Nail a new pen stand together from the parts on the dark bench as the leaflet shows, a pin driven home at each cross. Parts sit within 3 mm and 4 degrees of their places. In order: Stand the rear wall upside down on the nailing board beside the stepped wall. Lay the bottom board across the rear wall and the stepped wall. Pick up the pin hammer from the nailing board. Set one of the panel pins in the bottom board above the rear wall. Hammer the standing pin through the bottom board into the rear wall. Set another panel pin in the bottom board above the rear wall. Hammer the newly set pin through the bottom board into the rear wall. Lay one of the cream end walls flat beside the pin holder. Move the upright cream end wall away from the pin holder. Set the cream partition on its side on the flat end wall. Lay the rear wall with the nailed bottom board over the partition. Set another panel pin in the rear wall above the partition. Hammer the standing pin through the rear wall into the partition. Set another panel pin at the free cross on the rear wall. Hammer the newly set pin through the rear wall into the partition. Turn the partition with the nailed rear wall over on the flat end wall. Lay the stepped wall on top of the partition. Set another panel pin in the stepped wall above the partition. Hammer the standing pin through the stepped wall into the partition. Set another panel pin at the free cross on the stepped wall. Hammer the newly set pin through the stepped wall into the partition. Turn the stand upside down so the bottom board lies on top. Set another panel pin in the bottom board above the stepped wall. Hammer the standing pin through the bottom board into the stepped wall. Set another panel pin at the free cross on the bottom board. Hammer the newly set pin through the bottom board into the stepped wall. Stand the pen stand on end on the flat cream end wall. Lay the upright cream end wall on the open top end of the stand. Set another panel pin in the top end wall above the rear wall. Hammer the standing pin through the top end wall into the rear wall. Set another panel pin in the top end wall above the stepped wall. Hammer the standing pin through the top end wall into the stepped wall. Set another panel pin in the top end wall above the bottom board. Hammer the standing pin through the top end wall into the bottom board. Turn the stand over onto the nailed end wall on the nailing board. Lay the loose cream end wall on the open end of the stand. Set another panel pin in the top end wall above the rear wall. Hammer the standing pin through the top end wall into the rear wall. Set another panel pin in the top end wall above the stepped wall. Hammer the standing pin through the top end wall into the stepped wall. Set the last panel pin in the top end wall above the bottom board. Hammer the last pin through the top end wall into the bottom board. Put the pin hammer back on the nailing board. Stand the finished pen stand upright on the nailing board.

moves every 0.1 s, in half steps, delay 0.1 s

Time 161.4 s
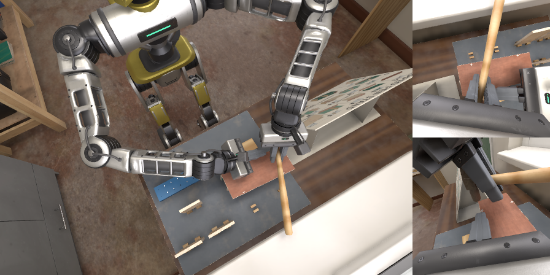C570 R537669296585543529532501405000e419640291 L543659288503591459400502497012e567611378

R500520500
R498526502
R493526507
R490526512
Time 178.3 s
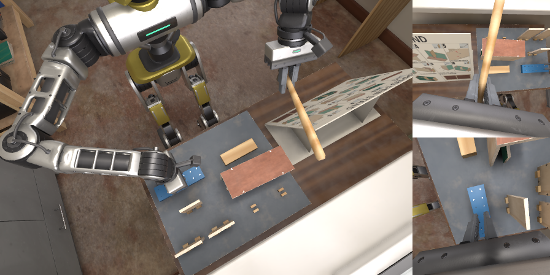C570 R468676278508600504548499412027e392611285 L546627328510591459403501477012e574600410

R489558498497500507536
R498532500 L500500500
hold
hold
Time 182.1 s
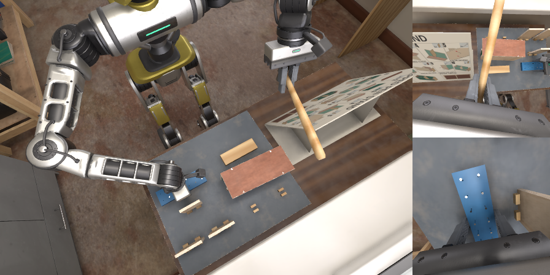C570 R466698273499600500549500413053e399621284 L545627328510591459403501476012e574600410

R500502500
hold
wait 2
R500496500
R500478502e498482498
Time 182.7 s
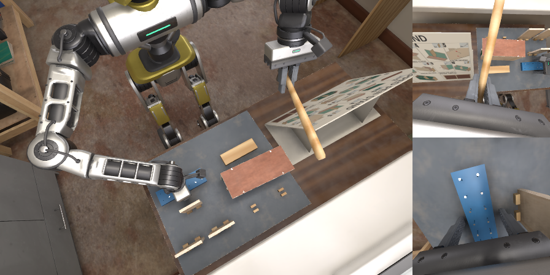C570 R466699273498600500549501413075e399621284 L546627328510591459403501476012e574600410

R500454500
R500432498
R499418496
R493412483
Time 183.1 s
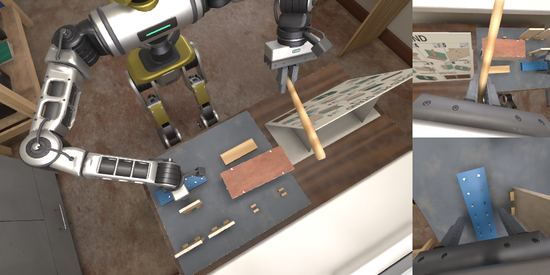C570 R466690273498600500549501413075e398616284 L546627328510591459403501476012e574600410

R486410470500498500500
R481414459498490498500
R483424457493480497500
R492454463487464495500
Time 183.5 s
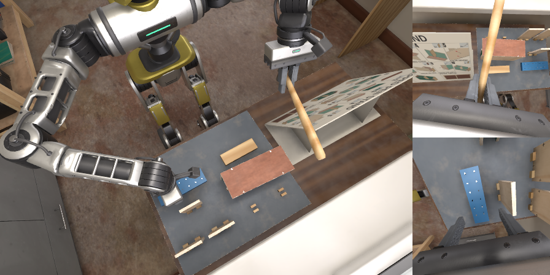C570 R463671267499600499551500414075e394608284 L545627328510591459403501476012e574600410

R502484471480450494500
R507500474478444494500
R507500474477442497500e482496504
R507502476475442499500e482496504
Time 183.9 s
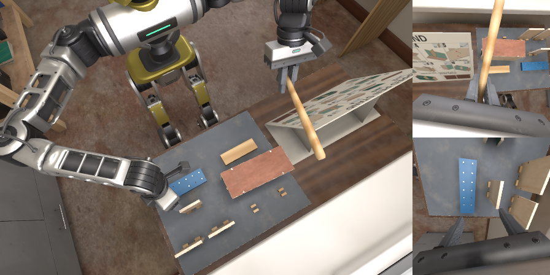C570 R463665260506599487576487436075e390606285 L546627328510591459403501476012e574600410

R507500476473444499500e482498504
R505500476474446501500
R505500474472446504500
R507500474471446508500
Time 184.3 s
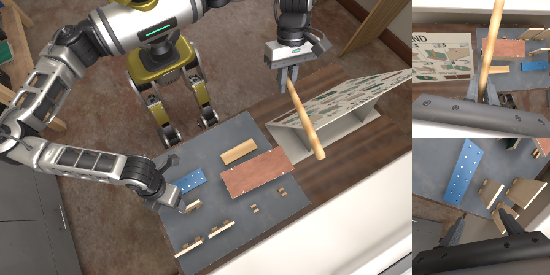C570 R464665255514595473595479476075e386606286 L545627328510591459403501476012e574600410

R507500476471448510500
R507498476470448512500
R505500474468450513524
R510510467468452515500
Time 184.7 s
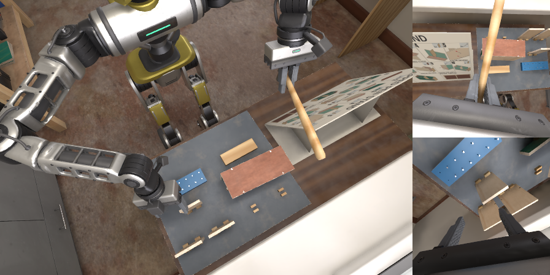C570 R466665250521589460597485519075e384606286 L546627328510591459403501476012e574600410

R516522458472458514500
R526542446483474507500 L500498500
R531556441
R529552449498500500500
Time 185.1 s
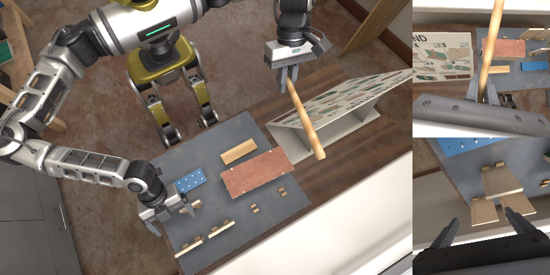C570 R469670241527582450588500548099e386609286 L545627328511591459403501476012e574600410

R519536463
R511516482
R503506495
hold
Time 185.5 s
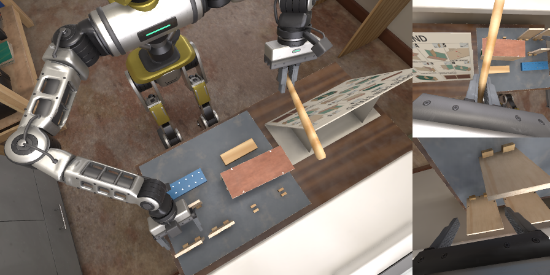C570 R474678233527582450588501548099e394613284 L545627328510591459403501476012e574600410

hold
R504518489
R510536478
R513544473
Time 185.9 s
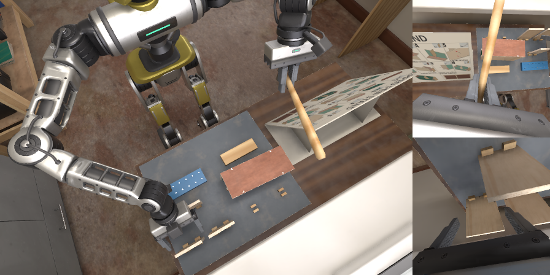C570 R474681231527582449588500548099e395614284 L545627328511591459403501476012e574600410

R514536477
R507522486
hold
R500500500
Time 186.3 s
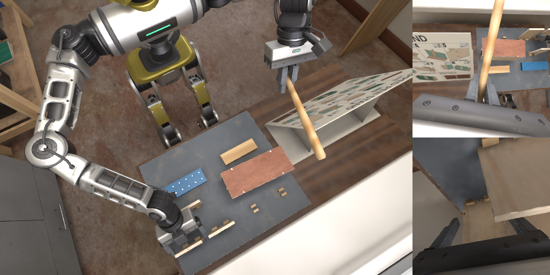C570 R476687227527582450588501548099e400618284 L546627328510591459403501476012e574600410

R500500502500500500460
R500500500500500500460
R500500500500500500460
R500500500500500500490
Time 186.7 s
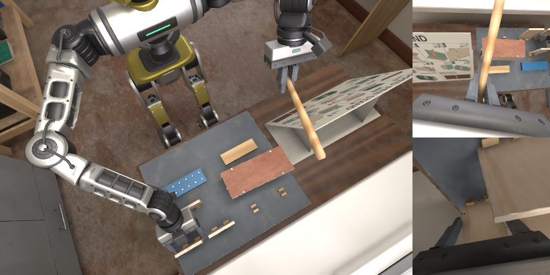C570 R477687227527582450588500548086e400618284 L545627328510591459403501476012e574600410

R500500500500500500490
R500500500500500500490
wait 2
R500474500
R500446500e492466500 Le500500502
R498416500
R495402507
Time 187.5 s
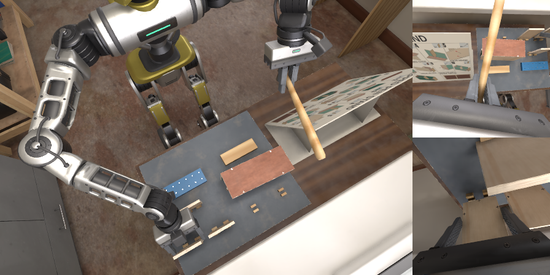C570 R477680227527582449588500548086e399615284 L545627328510591459403501476012e574600410

R484402530
R470418555
R457444578
R451466592502500500500
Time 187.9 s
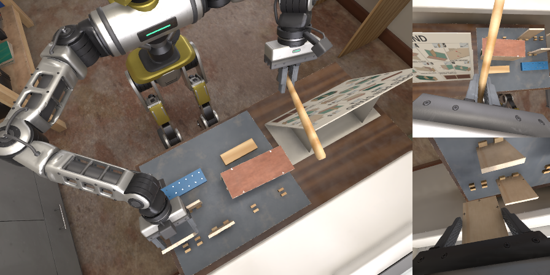C570 R472661235527582449588500548086e391605285 L546627328510591459403501476012e574600410

R457484601511506494500
R468496602523512485500
R488512592536520476500
R507524576545526469500e477512509
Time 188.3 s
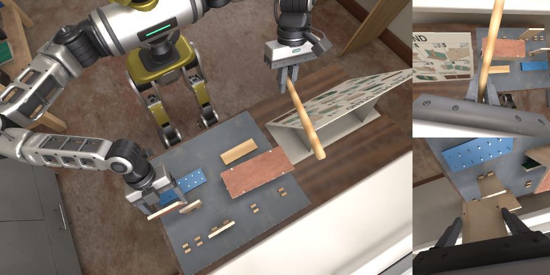C570 R464658256531585457590489542086e377603289 L545627328510591459403501476012e574600410

R519528565549528468500
R521526563551530469500
R519526562552530473500
R518526560552530475500
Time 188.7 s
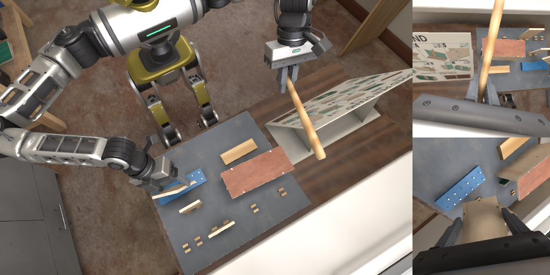C570 R468663271543588480590458512086e373607290 L545627328510591459403501476012e573600410

R518524560553530479500
R518522560553532481500
R518522558554530485500
R518520558554530487500
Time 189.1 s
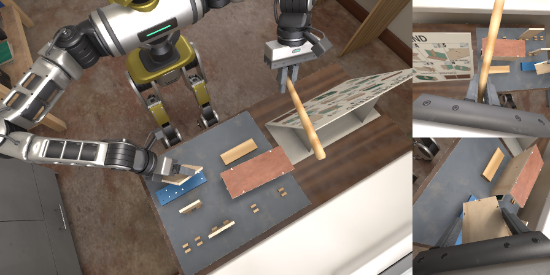C570 R471668283555584503581448473086e371612291 L545627328510591459403501476012e573600410

R517520556555530491500
R515520556556530493500
R515518554558530494500
R515518552558528494500e500520502
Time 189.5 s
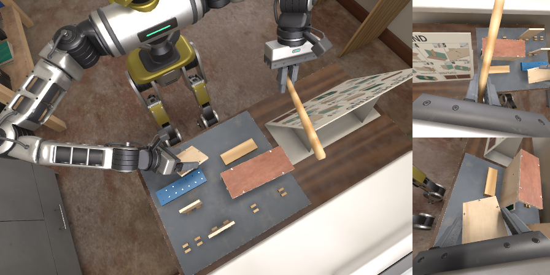C570 R475673295563575523568462437086e370618291 L545627328510591459403501476012e573600410

R517522552556528497500e502522502
R516532550555526499500
R512558538543520500500
R505582524529514500500
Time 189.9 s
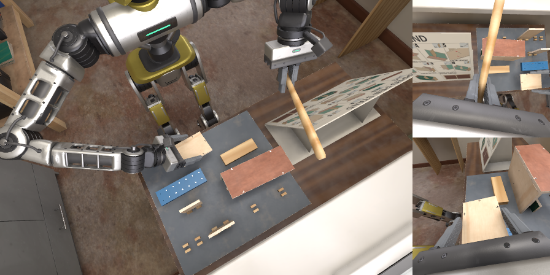C570 R479679306570561538552493415086e371624292 L545627328510591459403501476012e574600410

R500580512
R501558504504502499500
R500530500
hold
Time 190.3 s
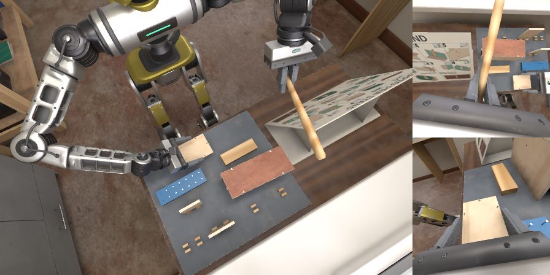C570 R479693308572557540548501412086e373634293 L545627328510591459403501476012e574600410

hold
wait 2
R500508498
R502516498
R502516498
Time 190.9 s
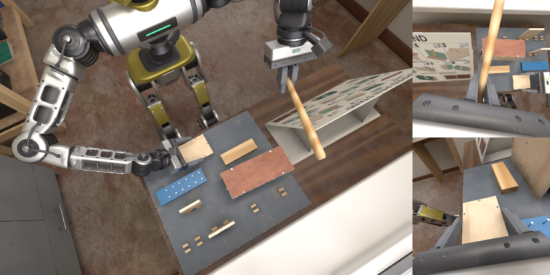C570 R479694308572557540548500412086e373635293 L545627328510591459403501476012e574600410

R500512498
R500506500498500500500
hold
hold
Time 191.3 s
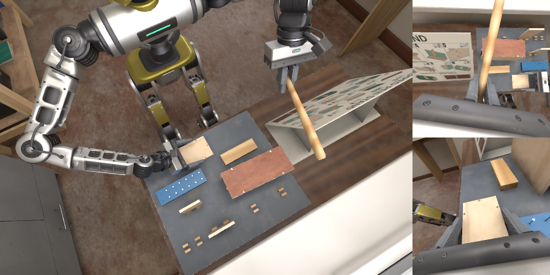C570 R479697307572557540548500412086e374637294 L545627328510591459403501476012e574600410

hold
R500500500500500500516
hold
hold
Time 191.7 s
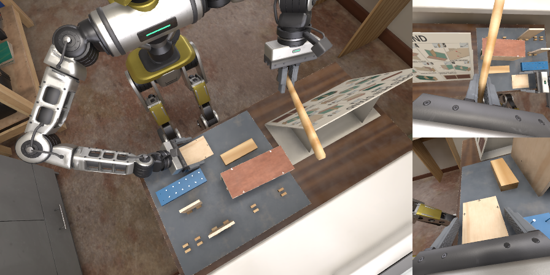C570 R479697308572558539548500412102e374637294 L545627328510591459403501476012e574600410

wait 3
R491492496
R473478485
R460460475
R457442470
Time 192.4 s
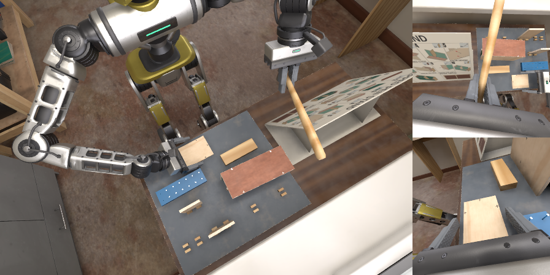C570 R477695306572558539548500412102e372635294 L546627328510591459403501476012e574600410

R471422467498498500500
R489404467
R505408464486490501500e500456490
R516428458467476499500e524460479
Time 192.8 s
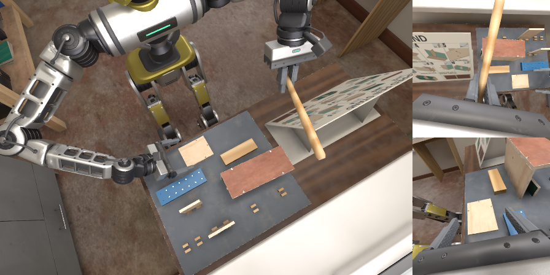C570 R470679299571558539549499413102e364627296 L545627328510591459403501476012e574600410

R521456455455466499500e540470474
R526476456449464500500e546480474
R524488458447462501500
R524490456447462502500
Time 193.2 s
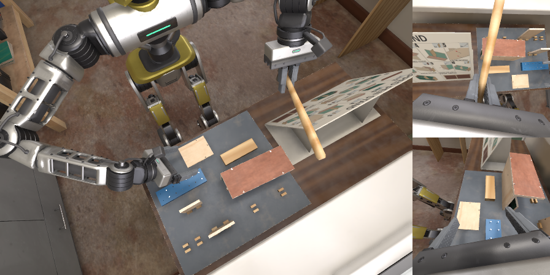C570 R475668290563569535566475429102e371621291 L546627328511591459403501476012e574600410

R524492456448462506500
R525490454449460508500
R525490454449460510500
R523488452449462512500
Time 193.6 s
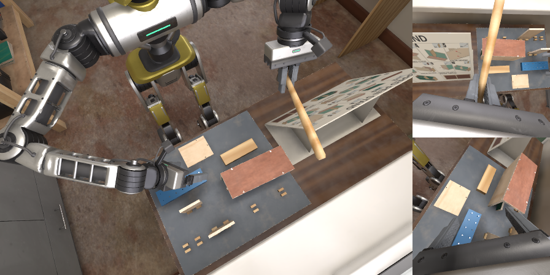C570 R480666281552582522583457465102e382617287 L545627328511591459403501476012e574600410

R523488452450462516500
R525486450451462518500
R527486450453462522500
R524486448454464526500
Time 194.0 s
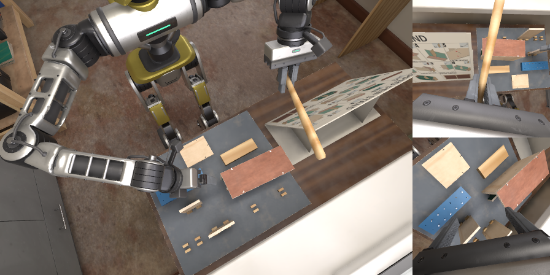C570 R485663271539592503592461507102e393611284 L545627328511591459403501476012e574600410

R527488443453466528500
R530496439455466530500e579466506
R535516432464472526497e577486509
R538542427477484515500
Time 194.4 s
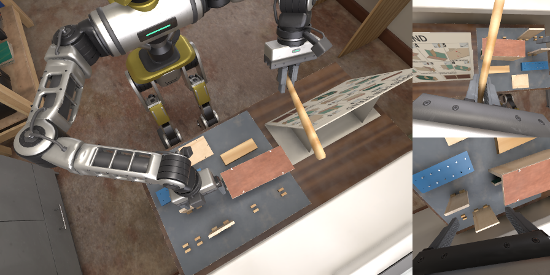C570 R491662259521595479591488540102e409604285 L545627328511591459403501476012e574600410

R534556434489494506500
R525550452
R515532473498500500500
R506516489
